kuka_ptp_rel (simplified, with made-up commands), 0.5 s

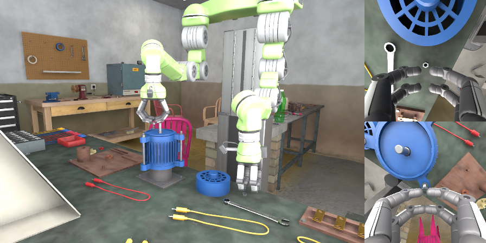R joints -18 -15 90 32 119 145 -172, 477 -82 188, -6 -6 -100, 65 -76 1, 6, tips 18 -11 131, 18 11 130, -18 5 130, -18 -6 131. L joints 12 -20 50 68 37 -122 44, 433 297 25, -3 8 -100, -97 -26 1, 14, tips 19 15 130, 18 -15 130, -18 -15 131, -18 15 130. Torso joints 809. Base. Camera 1076 573 356, -75 -64 -18, -65 76 1

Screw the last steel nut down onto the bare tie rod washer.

R: PTP_REL {A1 0.09, A2 -0.12, A3 -1.10, A4 0.80, A5 0.72, A6 -0.92, A7 0.65}
R: GRIP(0.0)
L: PTP_REL {A1 -0.16, A2 0.65, A3 -2.33, A4 0.01, A5 -1.70, A6 3.34, A7 -3.89}
